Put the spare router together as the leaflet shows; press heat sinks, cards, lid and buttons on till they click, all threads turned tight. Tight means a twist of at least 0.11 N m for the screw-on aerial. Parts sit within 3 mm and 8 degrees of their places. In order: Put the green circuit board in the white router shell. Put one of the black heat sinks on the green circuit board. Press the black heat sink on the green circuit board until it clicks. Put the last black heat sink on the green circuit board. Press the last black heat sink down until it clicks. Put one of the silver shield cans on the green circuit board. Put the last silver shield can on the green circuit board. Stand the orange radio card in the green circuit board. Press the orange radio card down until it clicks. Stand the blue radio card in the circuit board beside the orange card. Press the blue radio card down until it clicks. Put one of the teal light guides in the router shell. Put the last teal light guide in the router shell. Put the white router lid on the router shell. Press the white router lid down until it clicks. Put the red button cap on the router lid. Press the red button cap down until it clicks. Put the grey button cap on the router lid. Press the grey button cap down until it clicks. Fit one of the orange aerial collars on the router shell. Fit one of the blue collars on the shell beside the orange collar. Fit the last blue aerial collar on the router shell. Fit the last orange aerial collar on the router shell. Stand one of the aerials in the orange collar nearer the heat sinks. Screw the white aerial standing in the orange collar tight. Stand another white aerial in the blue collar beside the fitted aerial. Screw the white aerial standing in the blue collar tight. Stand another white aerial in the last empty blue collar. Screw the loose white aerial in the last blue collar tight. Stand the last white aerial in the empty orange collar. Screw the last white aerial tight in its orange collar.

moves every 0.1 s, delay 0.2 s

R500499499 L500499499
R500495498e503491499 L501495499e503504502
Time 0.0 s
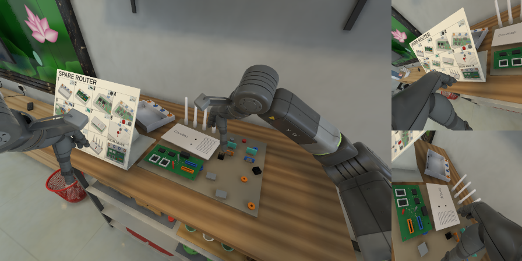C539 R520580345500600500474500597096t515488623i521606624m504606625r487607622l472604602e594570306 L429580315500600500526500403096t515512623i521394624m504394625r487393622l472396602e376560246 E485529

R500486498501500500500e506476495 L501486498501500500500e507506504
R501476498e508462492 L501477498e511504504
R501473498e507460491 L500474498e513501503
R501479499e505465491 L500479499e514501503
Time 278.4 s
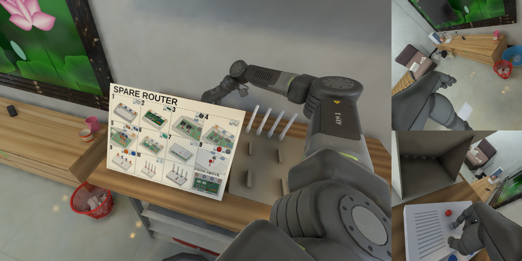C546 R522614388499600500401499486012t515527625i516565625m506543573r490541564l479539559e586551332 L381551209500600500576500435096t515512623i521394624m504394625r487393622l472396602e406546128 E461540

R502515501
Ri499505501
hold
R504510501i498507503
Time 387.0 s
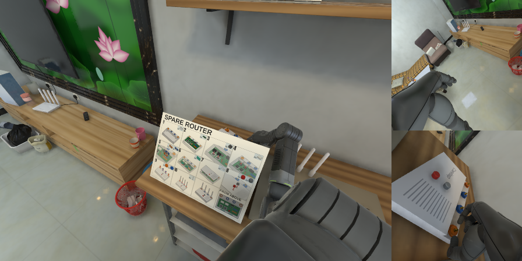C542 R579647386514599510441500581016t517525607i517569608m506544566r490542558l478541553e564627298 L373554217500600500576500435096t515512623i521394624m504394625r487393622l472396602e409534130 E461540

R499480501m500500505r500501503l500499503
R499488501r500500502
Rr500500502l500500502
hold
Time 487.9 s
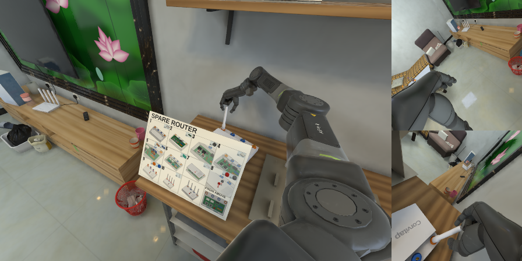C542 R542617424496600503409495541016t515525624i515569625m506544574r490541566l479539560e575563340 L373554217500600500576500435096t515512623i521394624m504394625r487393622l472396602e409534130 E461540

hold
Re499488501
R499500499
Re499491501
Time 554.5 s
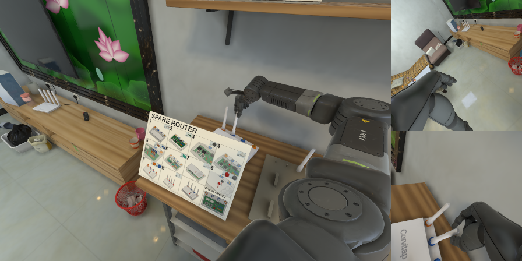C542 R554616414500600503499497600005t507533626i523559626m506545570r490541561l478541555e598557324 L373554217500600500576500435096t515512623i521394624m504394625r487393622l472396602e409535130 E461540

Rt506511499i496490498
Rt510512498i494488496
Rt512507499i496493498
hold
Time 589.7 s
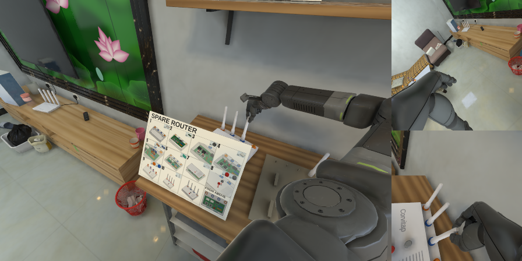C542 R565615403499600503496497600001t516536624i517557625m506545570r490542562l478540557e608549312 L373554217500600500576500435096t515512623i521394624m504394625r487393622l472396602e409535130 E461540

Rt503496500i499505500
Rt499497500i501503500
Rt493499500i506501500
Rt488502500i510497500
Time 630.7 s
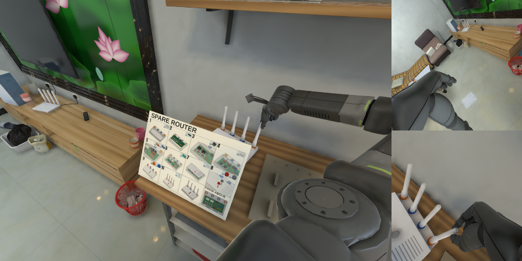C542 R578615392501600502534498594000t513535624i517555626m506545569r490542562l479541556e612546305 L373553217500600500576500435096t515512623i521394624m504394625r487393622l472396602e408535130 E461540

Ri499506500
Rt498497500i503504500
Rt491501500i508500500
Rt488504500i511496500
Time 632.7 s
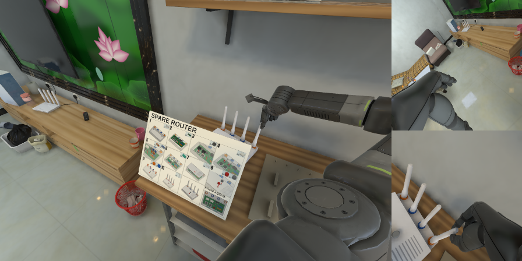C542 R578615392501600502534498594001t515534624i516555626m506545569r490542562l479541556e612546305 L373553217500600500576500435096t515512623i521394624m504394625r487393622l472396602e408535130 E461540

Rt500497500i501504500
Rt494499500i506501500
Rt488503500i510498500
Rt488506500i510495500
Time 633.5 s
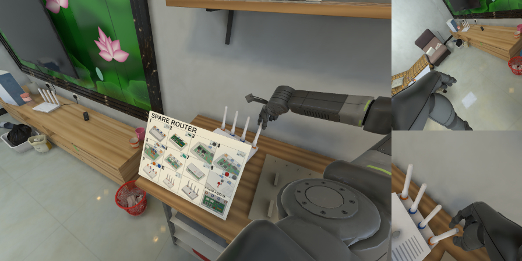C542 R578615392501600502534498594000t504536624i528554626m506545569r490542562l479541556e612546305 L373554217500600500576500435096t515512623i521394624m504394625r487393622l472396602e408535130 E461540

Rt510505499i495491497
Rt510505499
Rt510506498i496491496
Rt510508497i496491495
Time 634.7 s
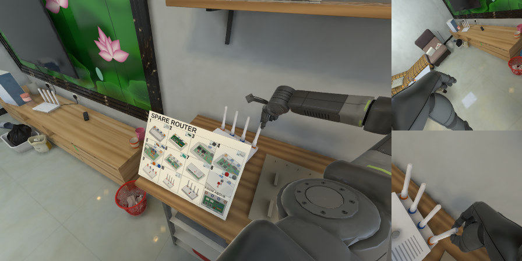C542 R578615391501600502534498594000t513535624i517555625m506545569r490542562l479541556e612546305 L373553217500600500576500435096t515512623i521394624m504394625r487393622l472396602e408535130 E461540

Rt497497500i504503500
Rt490501500i508499500
Rt488505500i511495500
Rt492507500i508494500
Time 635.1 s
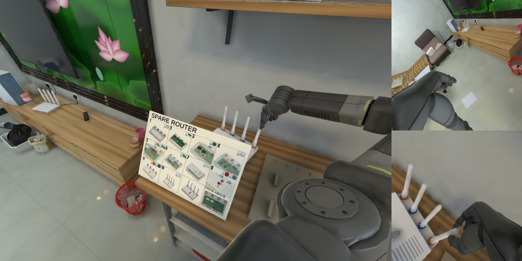C542 R577615392501600502534498594008t512529624i520560625m506545569r490542562l479541556e612546305 L373554217500600500576500435096t515512623i521394624m504394625r487393622l472396602e408535130 E461540

Rt499508500i502492499
Rt506510499i496490498
Rt510511498i494488496
Rt510506499i495491497
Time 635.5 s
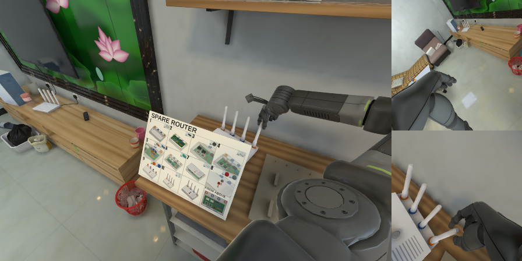C542 R578615392501600502534498594000t507538624i527552625m506545569r490542562l479541556e612546305 L373554217500600500576500435096t515512623i521394624m504394625r487393622l472396602e408535130 E461540

hold
Rt509506498i495491496
Rt510507498
Rt510508497i495490495
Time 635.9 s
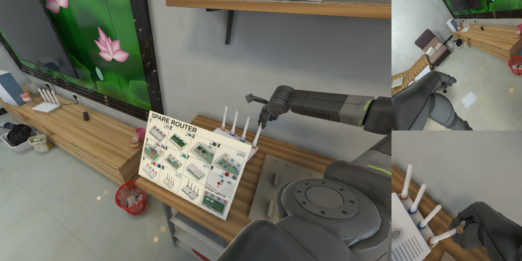C542 R578615392501600502534498594000t508538624i525552626m506545569r490542562l479541556e612546305 L373554217500600500576500435096t515512623i521394624m504394625r487393622l472396602e408535130 E461540

Rt510510496
Rt510511496i497489495
hold
Ri500488496
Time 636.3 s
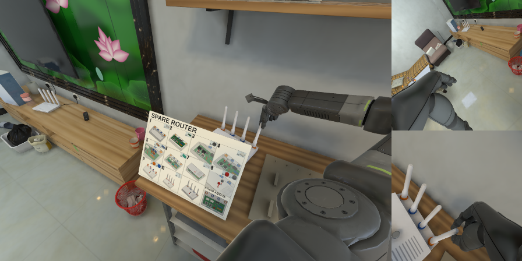C542 R578615392501600502534498594000t511535624i519554626m506545569r490542562l479541556e612546305 L373553217500600500576500435096t515512623i521394624m504394625r487393622l472396602e408535130 E461540

Rt504499500i499502500
Rt504496500i500505500
Rt503495500i499506500
Rt499496500i502504500
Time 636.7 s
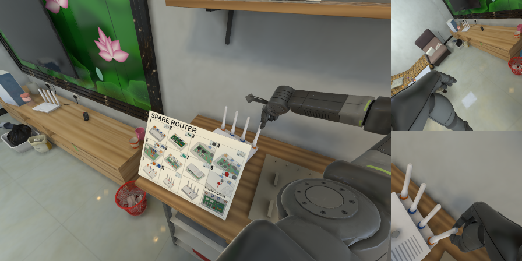C542 R578615392501600502534498594003t515533624i516557625m506545569r490542562l479541556e612546305 L373553217500600500576500435096t515512623i521394624m504394625r487393622l472396602e408535130 E461540

Rt493500500i507501500
Rt488504500i510496500
Rt489506500i510494500
Rt495507500i504493500
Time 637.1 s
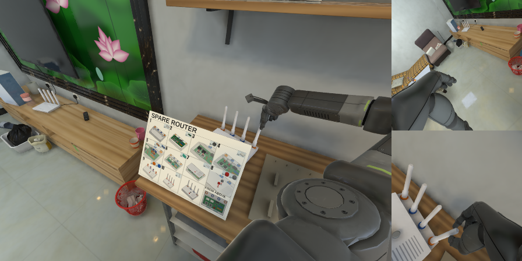C542 R578615392501600502534498594006t510531624i523559626m506545569r490542562l479541556e612546305 L373554217500600500576500435096t515512623i521394624m504394625r487393622l472396602e408535130 E461540

Rt504509499i498491498
Rt510511498i494488496
Rt511507499
hold
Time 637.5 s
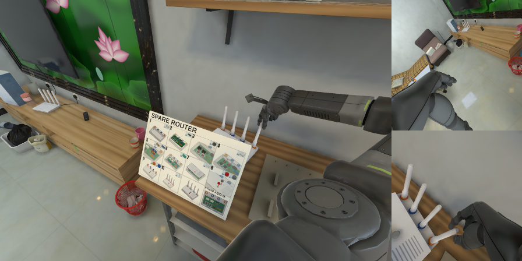C542 R578615392501600502534498594000t507539624i526552625m506545569r490542562l479541556e612546305 L373553217500600500576500435096t515512623i521394624m504394625r487393622l472396602e408535130 E461540

Rt510506499i496491497
Rt510507498i495491496
Rt510508497
Ri495490495
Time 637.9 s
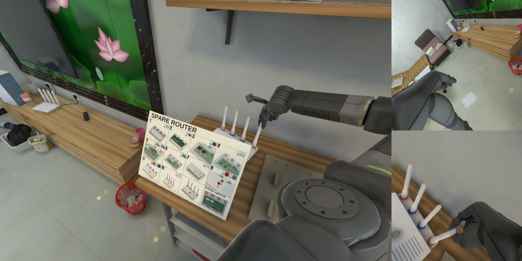C542 R578615392501600502534498594000t509538624i524553626m506545569r490542562l479541556e612546305 L373553217500600500576500435096t515512623i521394624m504394625r487393622l472396602e408535130 E461540

R499500500t510510496
Rt510511496
hold
Rt505499500i498501500
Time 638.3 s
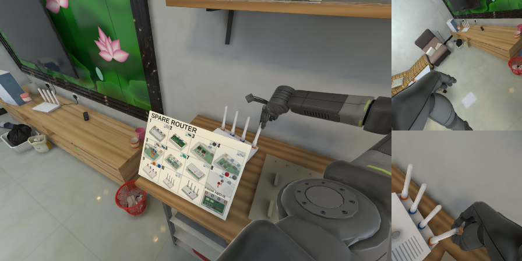C542 R578615391501600502534498594000t512535624i518555626m506545569r490542562l479541556e612546305 L373553217500600500576500435096t515512623i521394624m504394625r487393622l472396602e408535130 E461540

Rt504496500i498504500
Rt504494500i498506500
Rt501496500i500504500
Rt495498500i505502500
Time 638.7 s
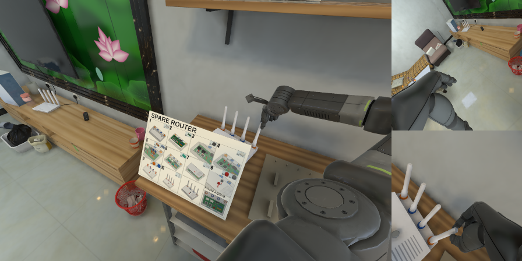C542 R578615392501600502534498594005t516531624i516558625m506545569r490542562l479541556e612546305 L373553217500600500576500435096t515512623i521394624m504394625r487393622l472396602e408535130 E461540

Rt490502500i510498500
Rt488506500i511495500
Rt493507500i507494500
Rt500509500i500492499
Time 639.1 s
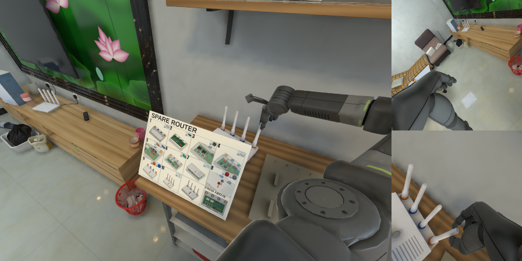C542 R578615392501600502534498594007t509530624i523559626m506545569r490542562l479541556e612546305 L373554217500600500576500435096t515512623i521394624m504394625r487393622l472396602e408535130 E461540

Rt508511499i495489497
Rt510511498i493487496
Rt510505499i495491497
hold
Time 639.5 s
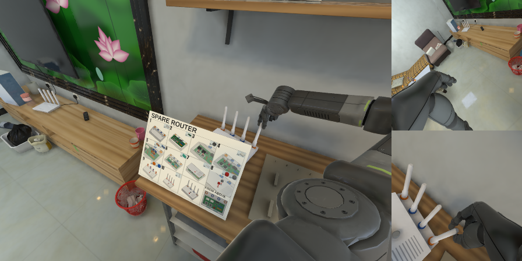C542 R578615392501600502534498594000t507539624i526552626m506545569r490542562l479541556e612546305 L373553217500600500576500435096t515512623i521394624m504394625r487393622l472396602e408535130 E461540

Rt510506498
Rt510508497i496491495
Rt511509497i496490495
Rt510509497i496490495
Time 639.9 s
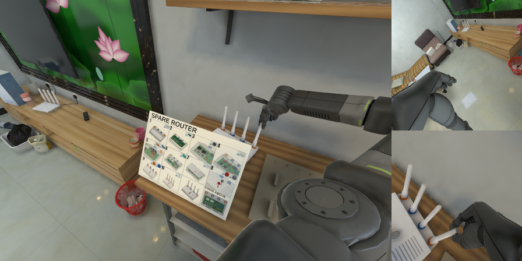C542 R578615392501600502534498594000t509538624i523553626m506545569r490542562l479541556e612546305 L373553217500600500576500435096t515512623i521394624m504394625r487393622l472396602e408535130 E461540

Rt510511496
hold
hold
Rt505497500i498502500
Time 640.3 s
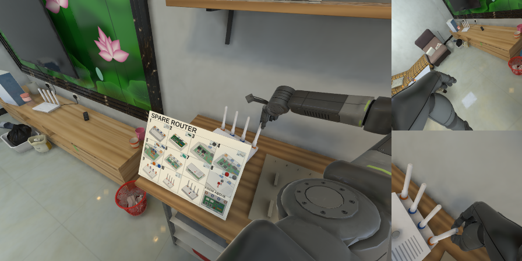C542 R578615391501600502534498594000t512536624i518555626m506545569r490542562l479541556e612546305 L373553217500600500576500435096t515512623i521394624m504394625r487393622l472396602e408535130 E461540

Rt505494500i498505500
Rt503494500i498505500
Rt498497500i503504500
Rt491501500i508500500
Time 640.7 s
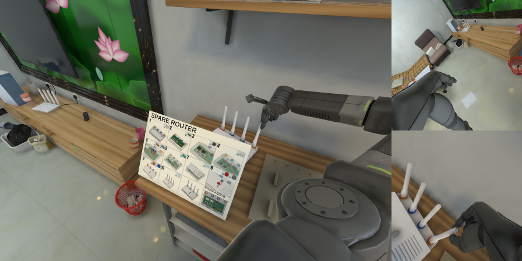C542 R578615392501600502534498594006t517530624i516558625m506545569r490542562l479541556e612546305 L373553217500600500576500435096t515512623i521394624m504394625r487393622l472396602e408535130 E461540

Rt488505500i511496500
Rt490506500i509494500
Rt497508499i503493499
Rt505510499i496490498
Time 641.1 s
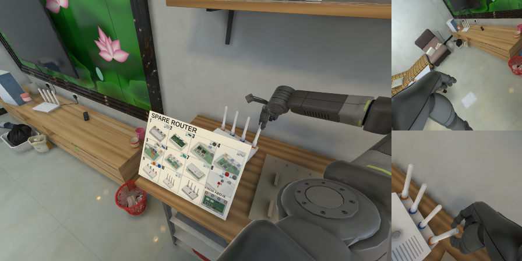C542 R578615392501600502534498594004t507532624i526557626m506545569r490542562l479541556e612546305 L373554217500600500576500435096t515512623i521394624m504394625r487393622l472396602e408535130 E461540

Rt510512498i493488496
Rt511506499i495491497
hold
R499500500i496491497
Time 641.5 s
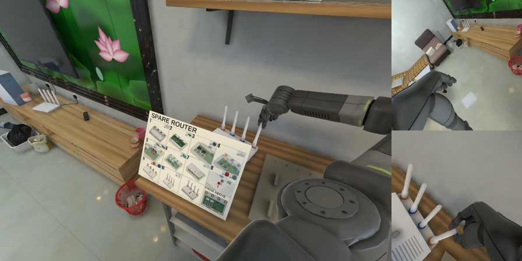C542 R578615392501600502534498594000t507539624i525552626m506545569r490542562l479541556e612546305 L373554217500600500576500435096t515512623i521394624m504394625r487393622l472396602e408535130 E461540

Rt510507498i496491496
Rt510508497i495490495
hold
Rt510510496i497489495
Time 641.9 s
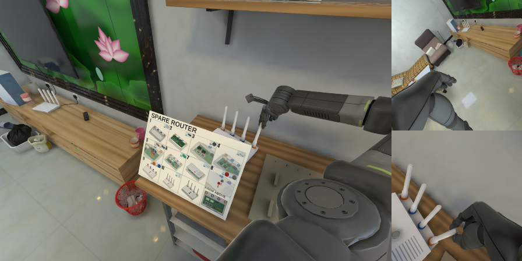C542 R578615392501600502534498594000t509537624i522554626m506545569r490542562l479541556e612546305 L373553217500600500576500435096t515512623i521394624m504394625r487393622l472396602e408535130 E461540

Rt510511496
hold
Rt505498500i498501500
Rt504496500i498504500
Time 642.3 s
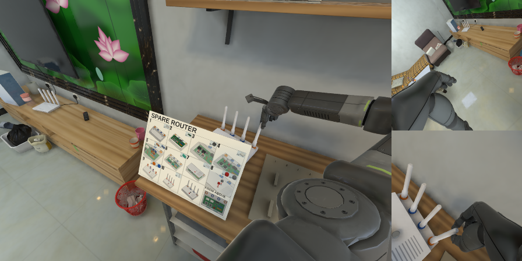C542 R578615392501600502534498594000t513535624i517555626m506545569r490542562l479541556e612546305 L373553217500600500576500435096t515512623i521394624m504394625r487393622l472396602e408535130 E461540

Rt504494500i498505500
Rt501496500i501504500
Rt494499500i506502500
Rt489503500i510498500
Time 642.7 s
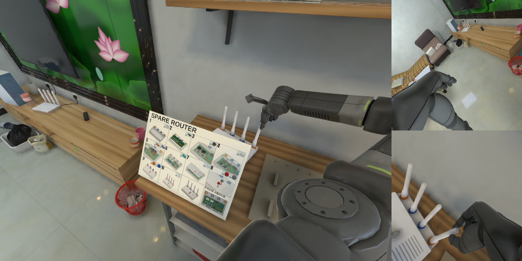C542 R577615392501600502534498594006t517530624i516559626m506545569r490542562l479541556e612546305 L373554217500600500576500435096t515512623i521394624m504394625r487393622l472396602e408535130 E461540

Rt488506500i510495500
Rt494507500i506493499
Rt502509499i499491498
Rt509511499i495488497
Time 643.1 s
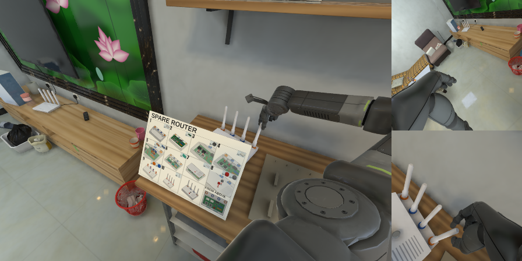C542 R578615392501600502534498594001t504534624i527555626m506545569r490542562l479541556e612546305 L373554217500600500576500435096t515512623i521394624m504394625r487393622l472396602e408535130 E461540

Rt510511498i494488496
Rt510506499i495491497
hold
Rt510506498i495491496
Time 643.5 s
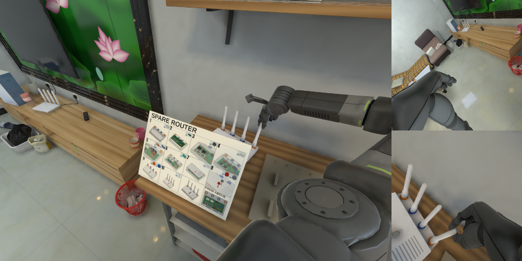C542 R578615392501600502534498594000t507539624i525552626m506545569r490542562l479541556e612546305 L373554217500600500576500435096t515512623i521394624m504394625r487393622l472396602e408535130 E461540

hold
Rt511509497i496490495
hold
Rt510511496i497489495
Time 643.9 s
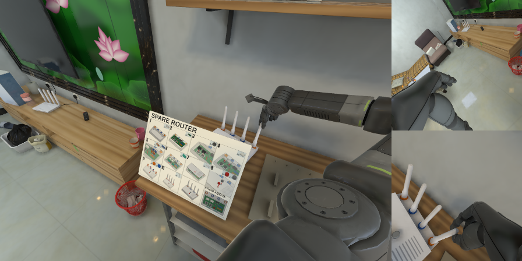C542 R578615392501600502534498594000t509536624i521554626m506545569r490542562l479541556e612546305 L373554217500600500576500435096t515512623i521394624m504394625r487393622l472396602e408535130 E461540

hold
Rt508513496
Rt504498500i500503500
Rt503495500i499505500
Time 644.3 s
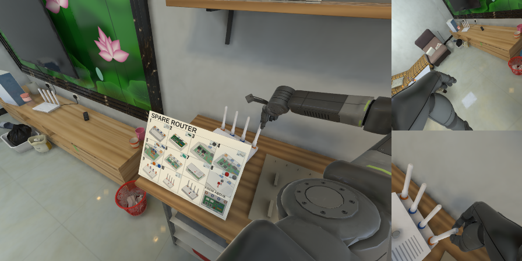C542 R578615391501600502534498594000t514534624i516555626m506545569r490542562l479541556e612546305 L373553217500600500576500435096t515512623i521394624m504394625r487393622l472396602e408535130 E461540

Rt502495500i500505500
Rt496497500i504503500
Rt490501500i509499500
Rt488505500i511496500
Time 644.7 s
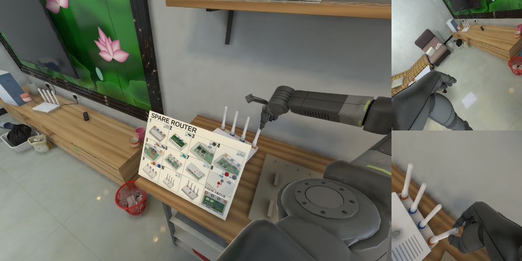C542 R577615392501600502534498594007t517530624i516559625m506545569r490542562l479541556e612546305 L373554217500600500576500435096t515512623i521394624m504394625r487393622l472396602e408535130 E461540

Rt492507500i508494500
Rt499508499i501493499
Rt506510498i495489497
Rt510511498i494487496
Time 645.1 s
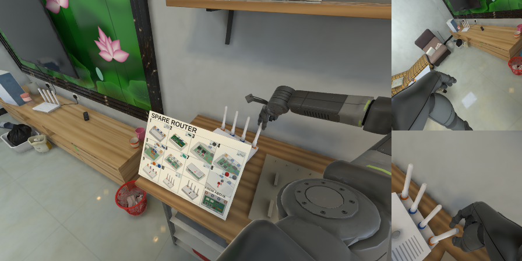C542 R578615392501600502534498594000t505535625i528555626m506545569r490542562l479541556e612546305 L373554217500600500576500435096t515512623i521394624m504394625r487393622l472396602e408535130 E461540

Rt510506499i495491497
hold
Rt510506498
Rt510508498i496491496
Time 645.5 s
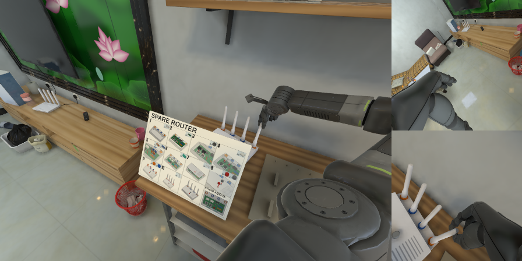C542 R578615392501600502534498594000t508538624i524553626m506545569r490542562l479541556e612546305 L373554217500600500576500435096t515512623i521394624m504394625r487393622l472396602e408535130 E461540

Rt510508497i496490495
Rt510510497
Rt510511496i498489495
hold
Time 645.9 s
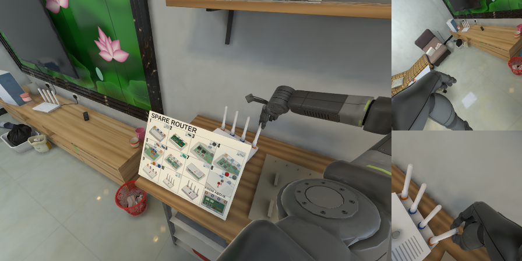C542 R578615392501600502534498594000t511536624i520555626m506545569r490542562l479541556e612546305 L373553217500600500576500435096t515512623i521394624m504394625r487393622l472396602e408535130 E461540

Rt509512496
Rt506498500i498501500
Rt505495500i498505500
Rt504495500i498505500
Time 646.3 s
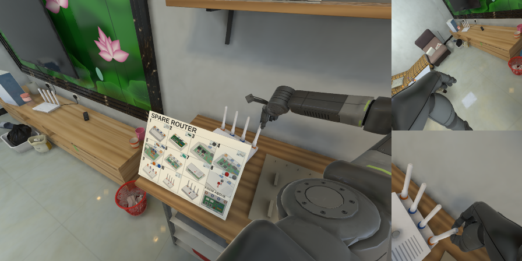C542 R578615391501600502534498594001t513534624i518555626m506545569r490542562l479541556e612546305 L373553217500600500576500435096t515512623i521394624m504394625r487393622l472396602e408535130 E461540

Rt499497500i501504500
Rt492500500i506501500
Rt488503500i510497500
Rt489506500i510494500
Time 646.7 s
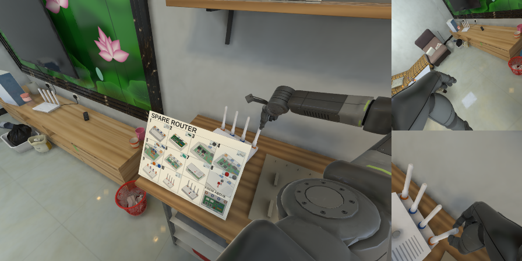C542 R578615392501600502534498594008t516530624i517560626m506545569r490542562l479541556e612546305 L373554217500600500576500435096t515512623i521394624m504394625r487393622l472396602e408535130 E461540

Rt496507500i505493500
Rt504509499i498491498
Rt510511498i494488496
Rt511507499
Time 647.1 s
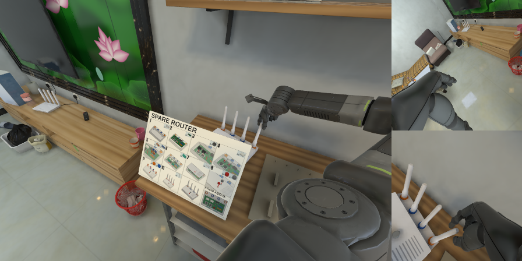C542 R578615392501600502534498594000t505536624i528554626m506545569r490542562l479541556e612546305 L373554217500600500576500435096t515512623i521394624m504394625r487393622l472396602e408535130 E461540

Ri496491497
Ri496491497
Rt509507498i495491496
Rt510508497i495490495
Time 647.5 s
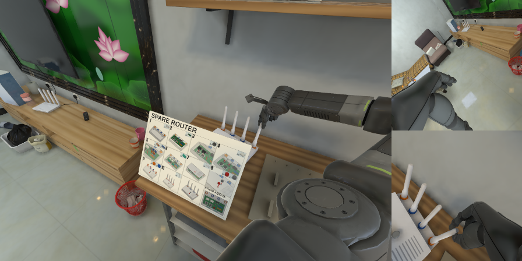C542 R578615392501600502534498594000t509538624i524553626m506545569r490542562l479541556e612546305 L373554217500600500576500435096t515512623i521394624m504394625r487393622l472396602e408535130 E461540

hold
Rt510510496i497489495
Rt510512496
hold
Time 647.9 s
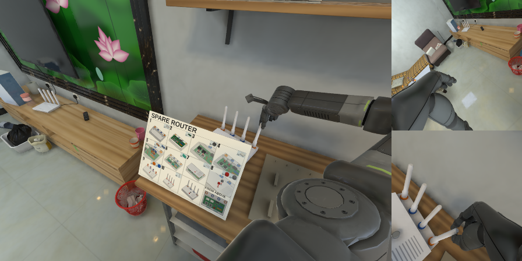C542 R578615392501600502534498594000t511536624i520554626m506545569r490542562l479541556e612546305 L373553217500600500576500435096t515512623i521394624m504394625r487393622l472396602e408535130 E461540

Rt505499500i499501500
Rt504497500i499504500
Rt503495500i499505500
Rt501496500i501504500
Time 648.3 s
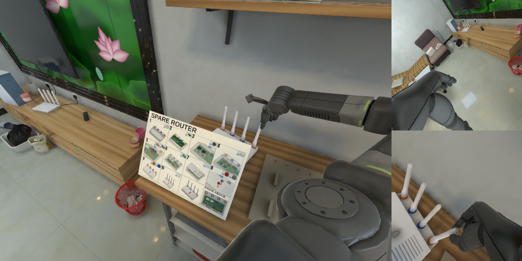C542 R578615392501600502534498594003t515533625i516556626m506545569r490542562l479541556e612546305 L373553217500600500576500435096t515512623i521394624m504394625r487393622l472396602e408535130 E461540

Rt495499500i505502500
Rt490502500i510498500
Rt488506500i511495500
Rt492507500i506494500
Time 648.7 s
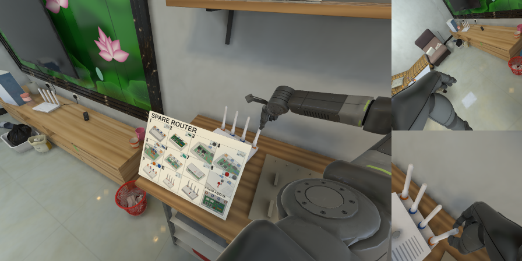C542 R578615392501600502534498594008t514530625i519560626m506545569r490542562l479541556e612546305 L373554217500600500576500435096t515512623i521394624m504394625r487393622l472396602e408535130 E461540

Rt500508499i500492499
Rt508511498i495489497
Rt511511498i494488496
Rt510506499i495491497
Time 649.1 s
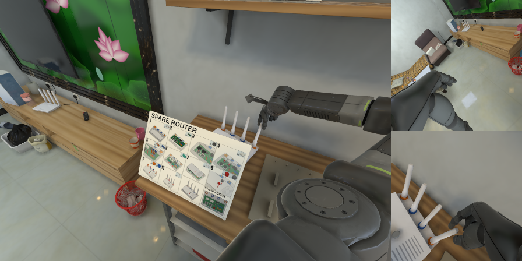C542 R578615392501600502534498594000t506538624i527553626m506545569r490542562l479541556e612546305 L373553217500600500576500435096t515512623i521394624m504394625r487393622l472396602e408535130 E461540

hold
Rt510506498i496491496
Rt510507497i496491495
Rt511508497i496490495
